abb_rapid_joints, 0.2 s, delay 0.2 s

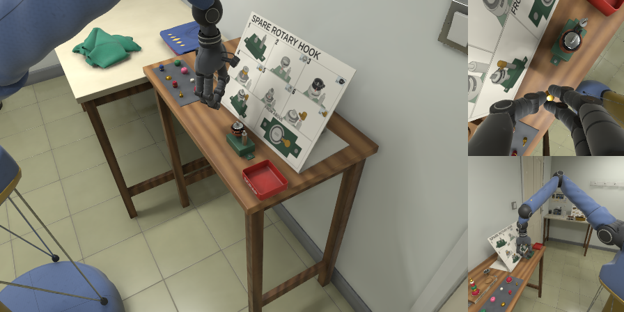R joints -14 124 -3 122 -57 19 -33, 531 -579 95, -3 0 -100, -96 28 3, 0, tips 0 -10 175, 15 13 178, -15 6 177. Torso joints 615. Base. Camera -296 -925 738, 67 24 -70, 30 -95 -4
MoveAbsJ [-13.9,124.4,-3.1,122.4,-57.4,18.7,-33.0], vmax, fine, tool0;
g_MoveTo 0.0;
Set_thumb [0.0,-9.8,175.4];
Set_index [15.2,13.1,178.2];
Set_middle [-15.2,6.4,176.8];
Set_torso [615.2];
Set_base [0.0,0.0,0.0];

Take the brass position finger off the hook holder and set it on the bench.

MoveAbsJ [-25.1,124.5,3.6,121.9,-53.5,14.5,-28.1], vmax, fine, tool0;
Set_thumb [0.0,-0.2,171.5];
Set_index [15.2,1.6,173.7];
Set_middle [-15.2,1.2,174.6];
